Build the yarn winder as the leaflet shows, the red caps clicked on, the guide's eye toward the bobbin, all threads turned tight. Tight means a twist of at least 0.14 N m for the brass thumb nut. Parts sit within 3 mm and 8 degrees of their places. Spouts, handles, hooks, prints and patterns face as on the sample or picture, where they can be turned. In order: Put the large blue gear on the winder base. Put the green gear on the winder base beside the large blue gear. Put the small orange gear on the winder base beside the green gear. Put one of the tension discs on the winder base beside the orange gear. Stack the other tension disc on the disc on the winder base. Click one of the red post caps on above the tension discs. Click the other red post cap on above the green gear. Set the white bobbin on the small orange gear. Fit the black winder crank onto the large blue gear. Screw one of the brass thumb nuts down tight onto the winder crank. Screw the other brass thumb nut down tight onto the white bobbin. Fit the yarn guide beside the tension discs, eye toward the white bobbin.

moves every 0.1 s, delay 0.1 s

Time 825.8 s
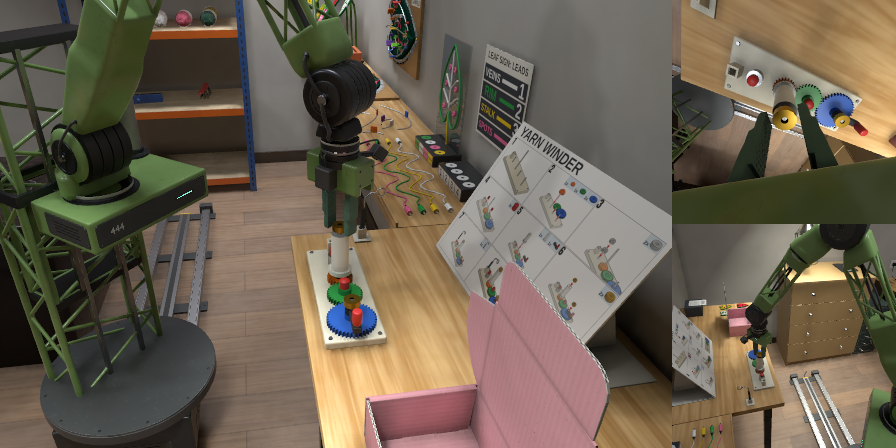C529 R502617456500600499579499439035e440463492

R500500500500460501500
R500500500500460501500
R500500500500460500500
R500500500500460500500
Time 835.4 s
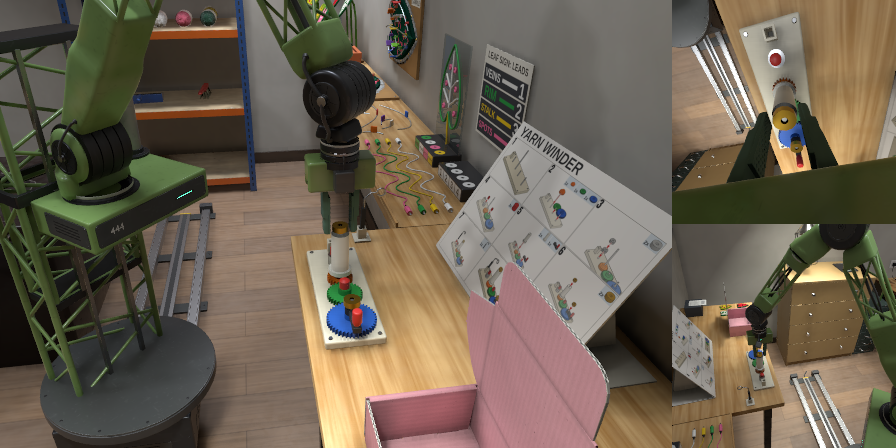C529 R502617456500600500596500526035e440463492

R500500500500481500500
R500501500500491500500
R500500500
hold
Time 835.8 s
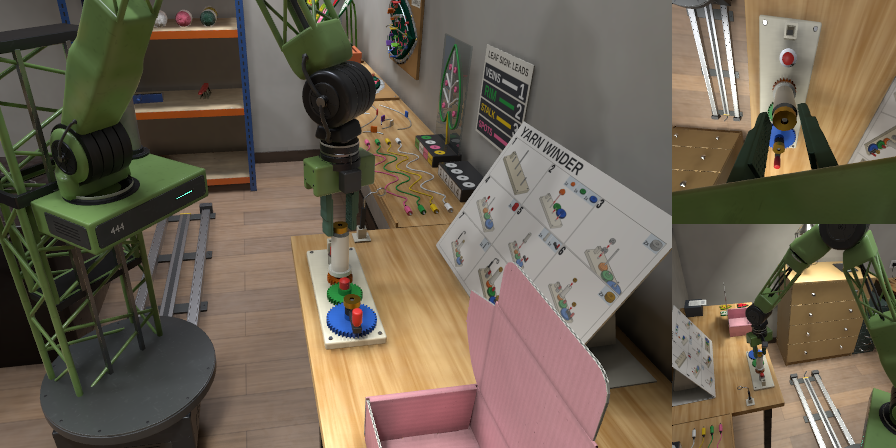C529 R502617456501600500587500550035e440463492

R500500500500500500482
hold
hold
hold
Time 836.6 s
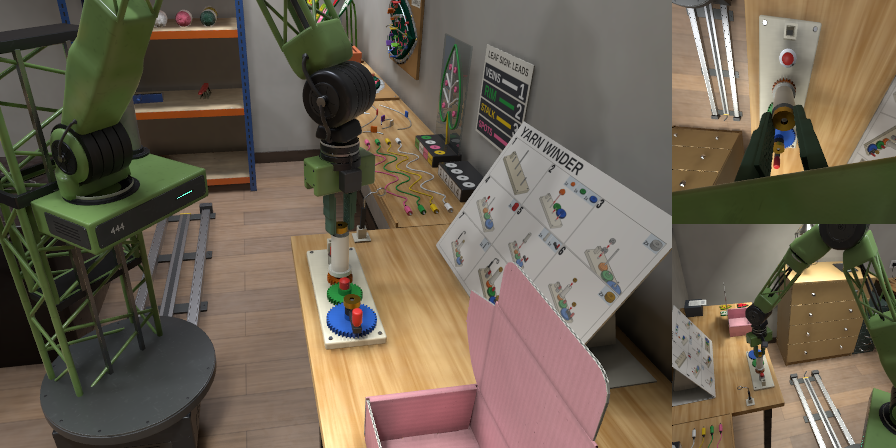C529 R502617456501600500587500549025e440463492

R500500500500531500500
R500500500500538500500
R500500500500539500490
R500500500500540500500
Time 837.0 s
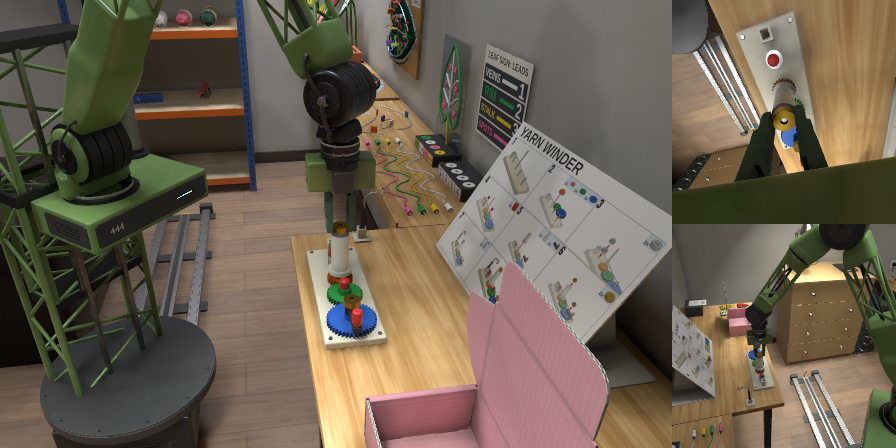C529 R502618456500600499600500506025e441463492

R500500500500540500500
R499500500500540500500
R499500500500540500500
R499500500500539500500
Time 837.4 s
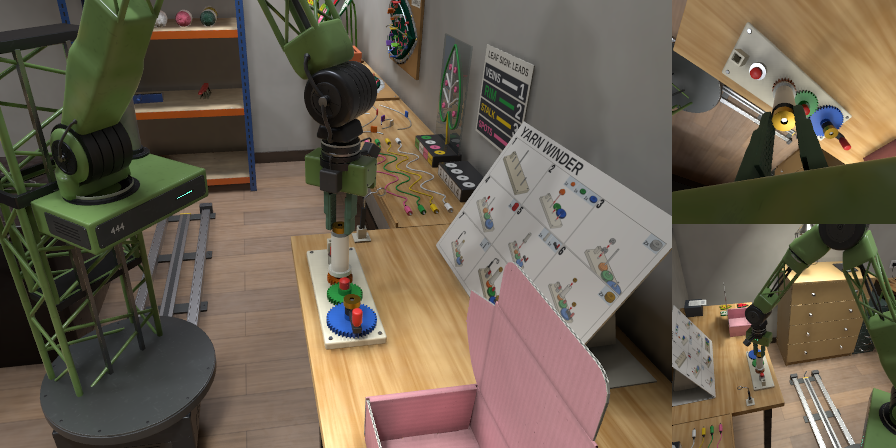C529 R502618456500600499585500448025e441463492

R499500500500539499500
R499500500500540499500
R499500500500540500500
R499500500500540500500
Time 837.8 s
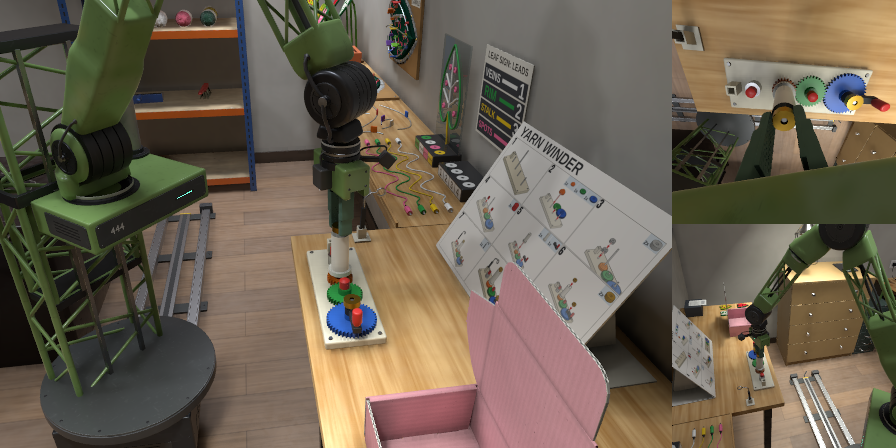C529 R502618456500600499541499409025e441463492

R499500500500540500500
R499500500500539500500
R499500500500539499500
R499500500500540499500
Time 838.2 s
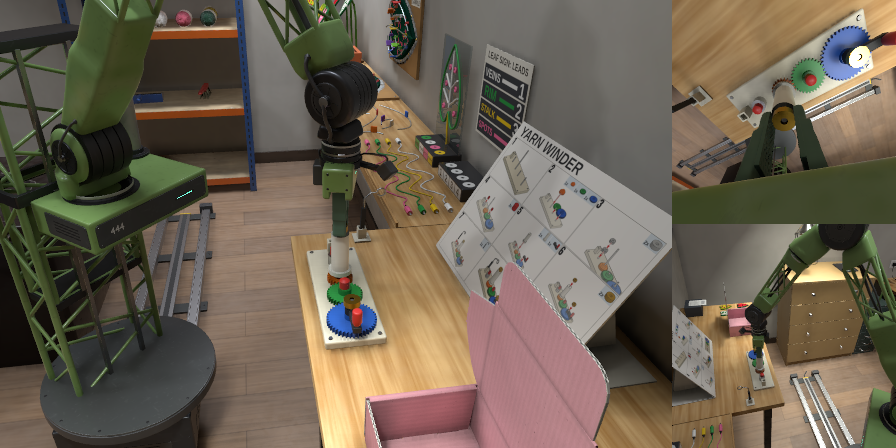C529 R502618456500600500482500402025e441463492

R499500501500540500500
R499500501500540500500
R499500501500540500500
R499500501500539500500
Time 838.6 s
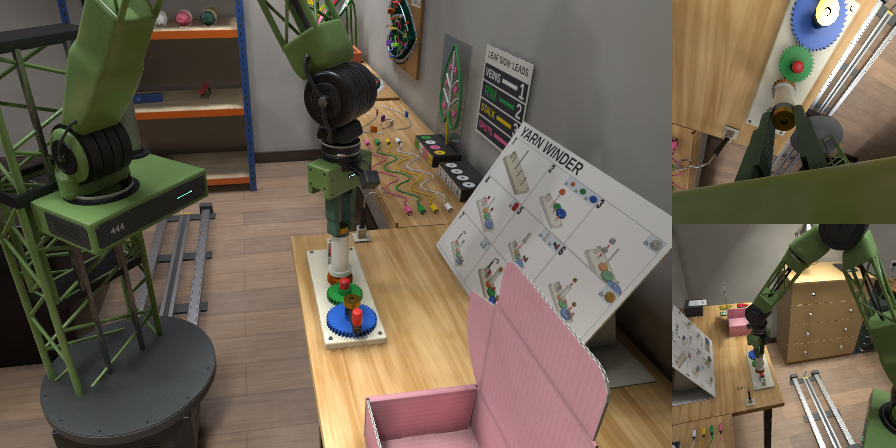C529 R502618455500600499429500430025e441463492

R499500501500539499500
R499500501500540499500
R499500501500540500500
R499500501501539500500
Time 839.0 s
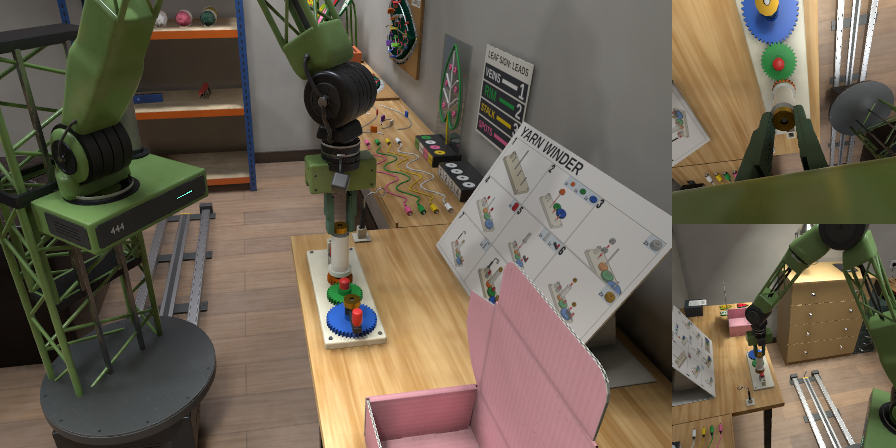C529 R502618455500600499402500482025e441463492

R500500501501539499500
R500500501500540499500
R500500501500540500500
R500500501500540499500
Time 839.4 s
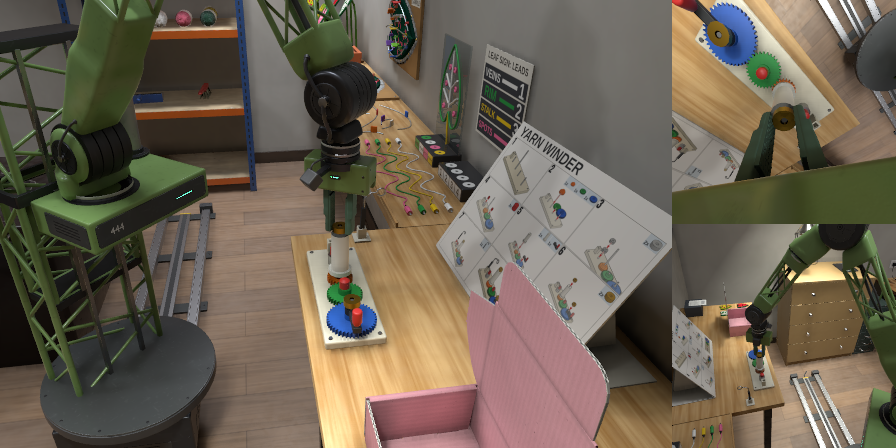C529 R502618455500600499409500541025e441463492

R500500501500540499500
R500500501500539499500
R500500501500539499500
R500500501500540499500
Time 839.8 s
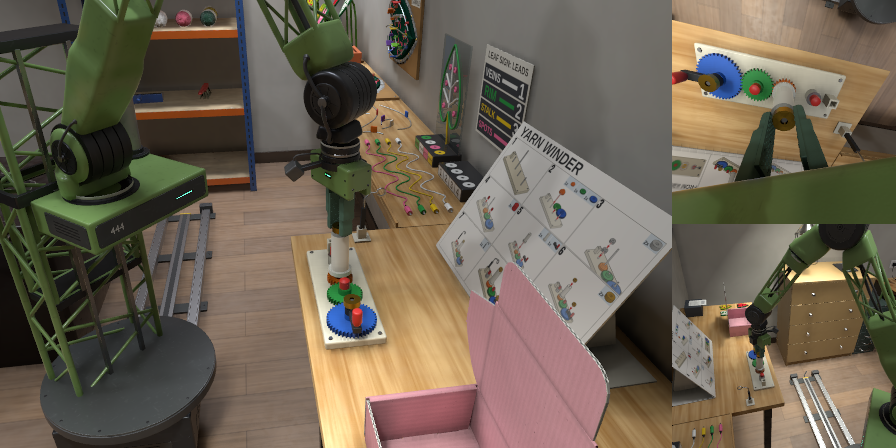C529 R502618456500600500455500589025e441463492

R500500501500540499500
R500500501500540500500
R500500500500540500500
R500500500500530499500
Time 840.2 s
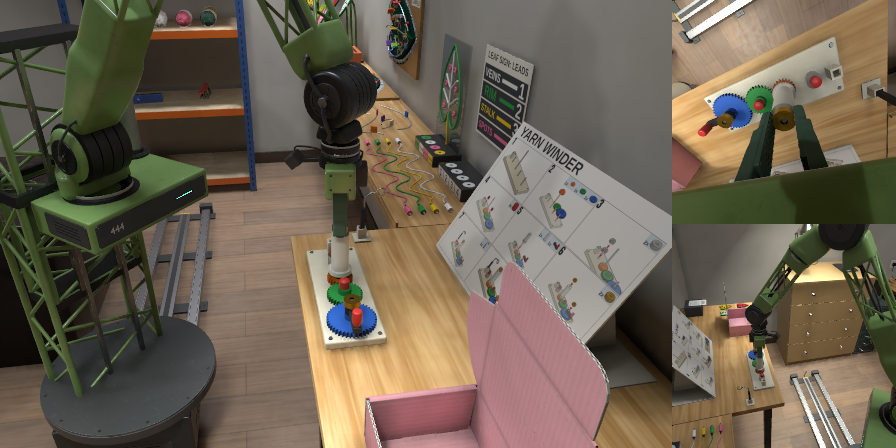C529 R502618456500600500514500599025e441463492

R500500500500514500500
hold
hold
R500500500500500500510
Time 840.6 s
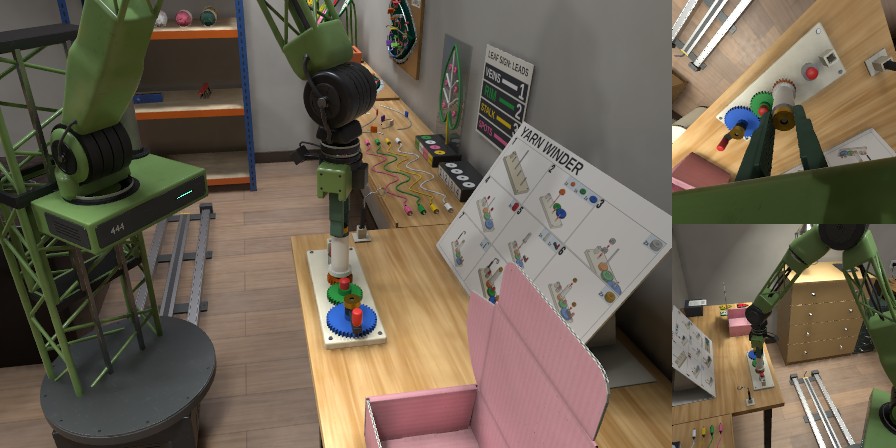C529 R502618456500600500526500596025e441463492

hold
hold
hold
R500500500500497500500
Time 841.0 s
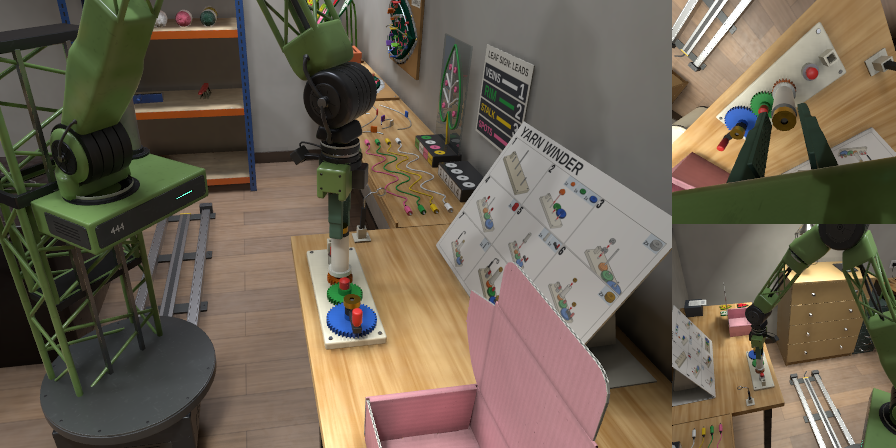C529 R502618456500600500526500596035e441463492

R500500500500483500500
R500500500500468500500
R500500500500462500500
R500500500500460500500
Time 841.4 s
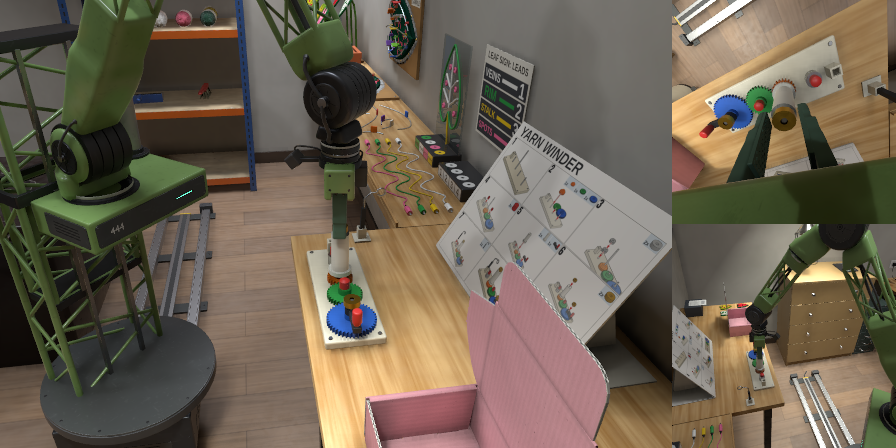C529 R502618456500600500494500600035e441463492

R500500500500460500500
R500500500500460500500
R500500500500460500500
R500500500500461500500
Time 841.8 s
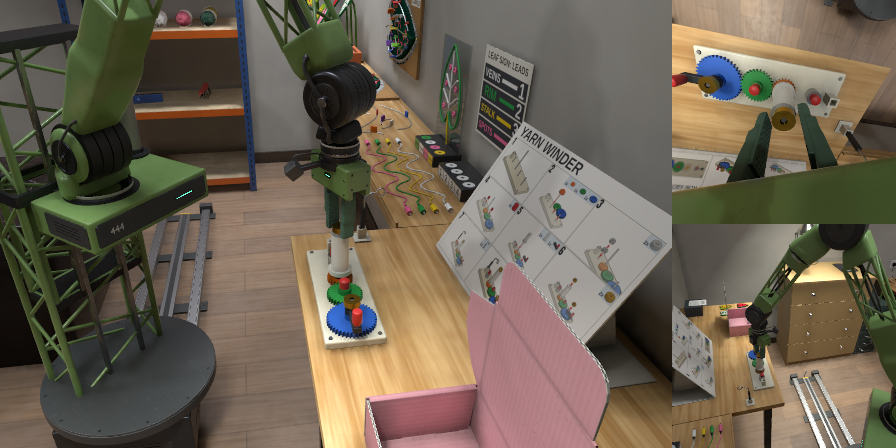C529 R502618456500600500438500578035e441463492

R500500500500461500500
R500500500500460500500
R500500500500460500500
R500500500500460500500
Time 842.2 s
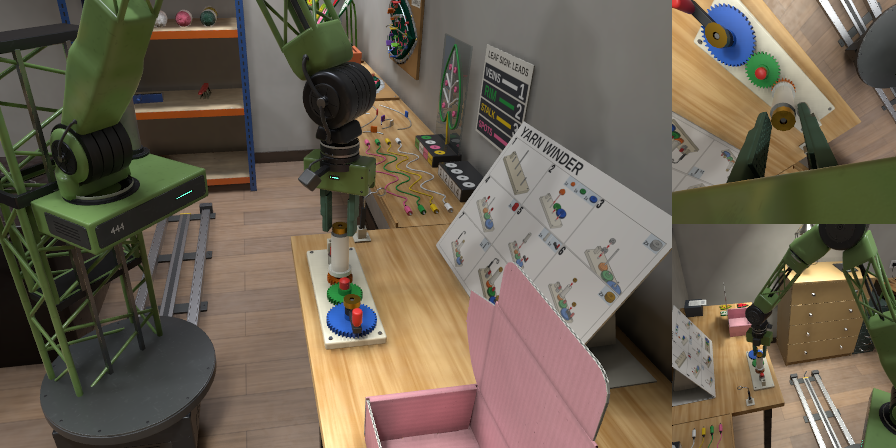C529 R502618456500600500404500529035e441463492

R500500500500460500500
R500500500500460500500
R500500500499460500500
R500500500499461500500
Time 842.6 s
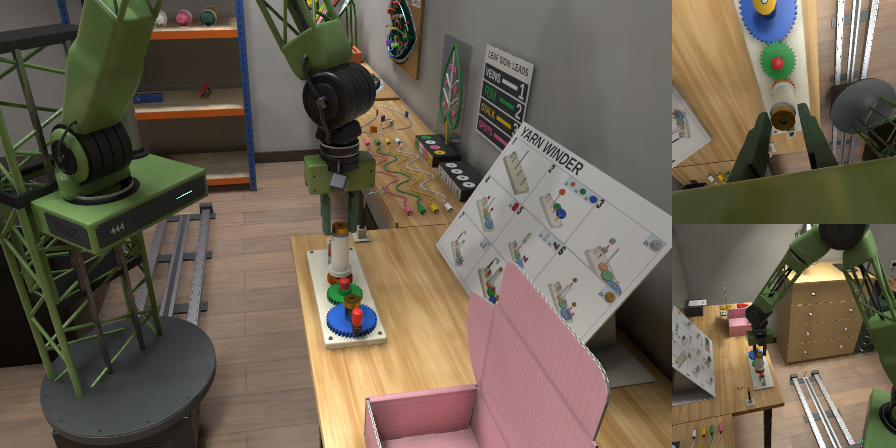C529 R502618456500600500405500469035e441463492

R500500501500461501500
R500500500500460501500
R501500500500460500500
R500500500500462500500
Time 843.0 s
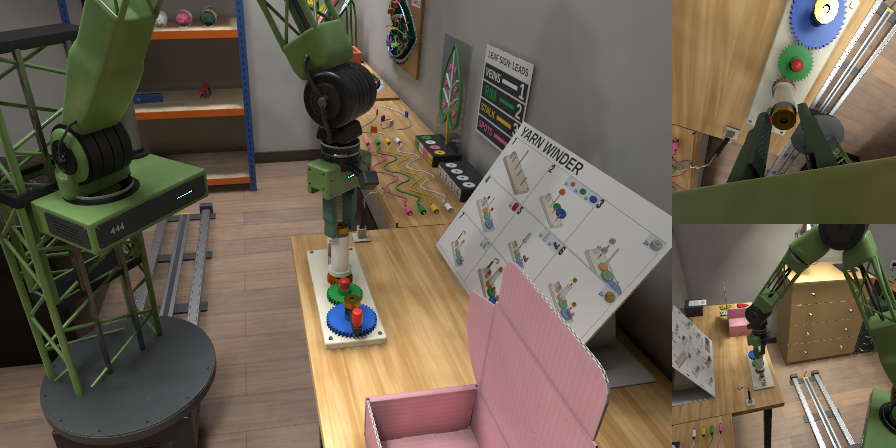C529 R502618456500600499439500421035e441463492

R500500500500471500500
R500500500500482500500
R500500500500492500500
R500500500
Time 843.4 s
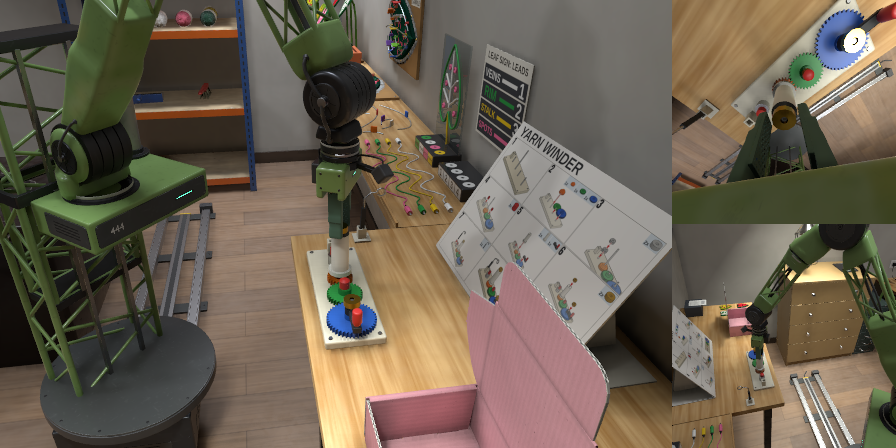C529 R502618456500600500473500404035e441463492

R500500500500500500500
R500500500500500500482
hold
hold
hold
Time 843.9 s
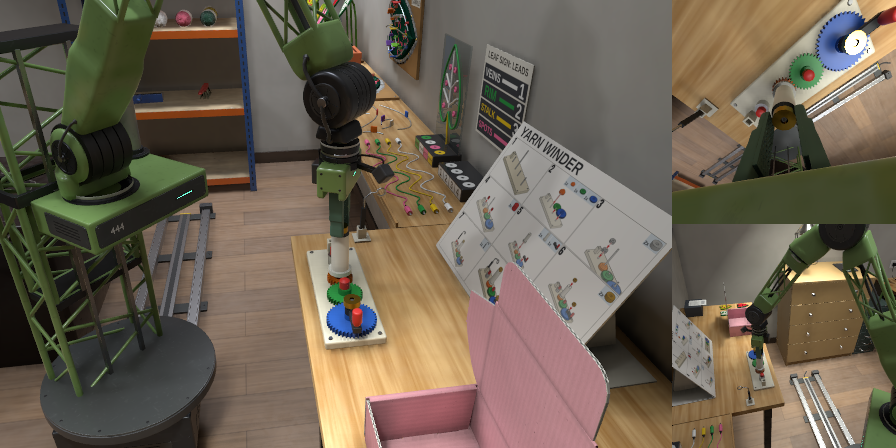C529 R502618456500600500474500404026e441463492

hold
hold
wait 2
R500500500500515500500
R500500500500531500500
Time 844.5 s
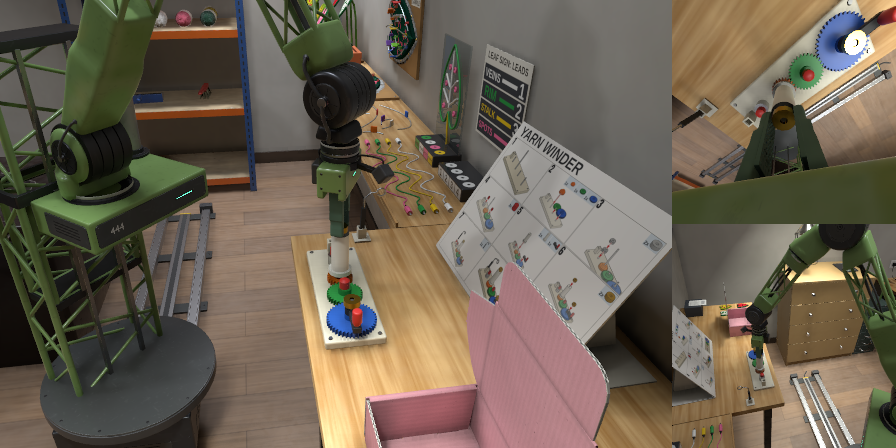C529 R502618456500600500471500404025e441463492

R500500500500536500500
R500500500500536500500
R500500500500536500500
R500500500500536500500
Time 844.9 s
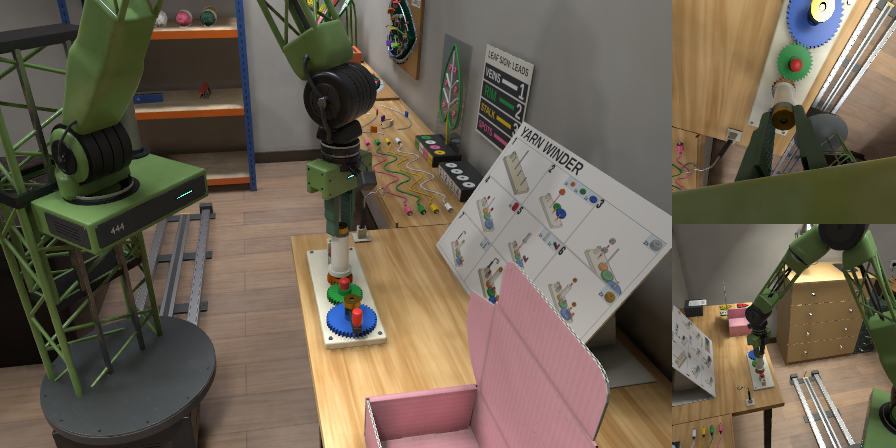C529 R502618456500600499421500438025e441463492

R500500500500536500500
R500500500500537500500
R500500500500537499500
R500500500500536499500
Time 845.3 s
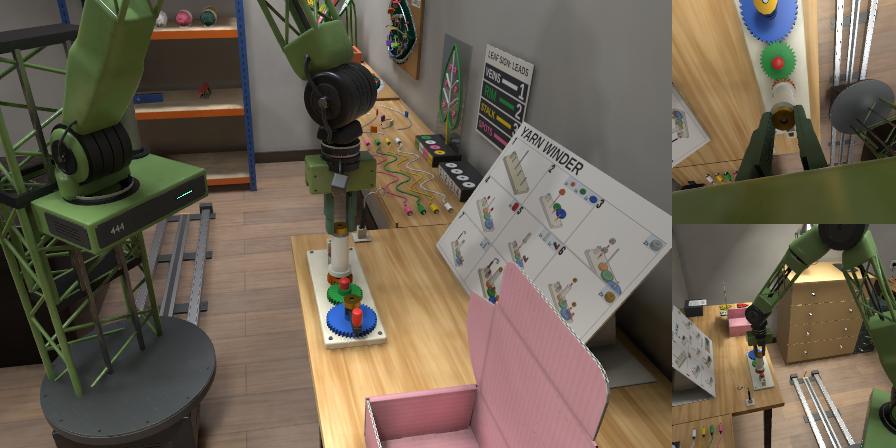C529 R502618456500600500402500483025e441463492

R500500500500536500500
R500500500500534500500
R500500500500523499500
R499500500500511499500
